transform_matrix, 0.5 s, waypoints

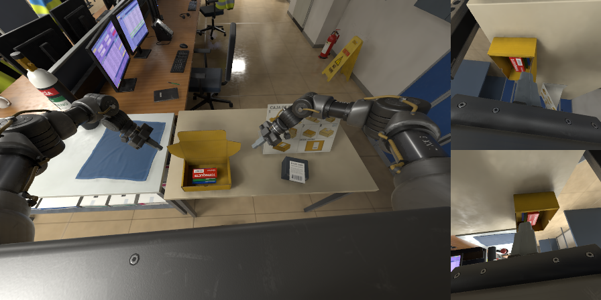R 528 -183 193, -14 63 -76, -98 -21 0, 0. L 552 281 193, -20 -61 -77, 95 -31 0, 0. Base. Head -4 57. Camera 120 -6 811, 54 -4 -84, -8 -100 0
right matrix: 0.156 -0.978 -0.135 0.528 -0.747 -0.207 0.632 -0.183 -0.647 0.002 -0.763 0.193; gripper: 0.000
left matrix: 0.237 0.951 -0.200 0.552 0.729 -0.310 -0.610 0.281 -0.642 -0.002 -0.767 0.193; gripper: 0.000
base: 0.000 0.000 0.000
head: -0.077 1.000

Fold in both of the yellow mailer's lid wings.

right matrix: 0.191 -0.968 -0.161 0.546 -0.741 -0.250 0.623 -0.158 -0.643 0.000 -0.765 0.193
left matrix: 0.203 0.964 -0.172 0.549 0.738 -0.266 -0.620 0.308 -0.643 -0.001 -0.765 0.193
base: -0.010 0.000 -0.028
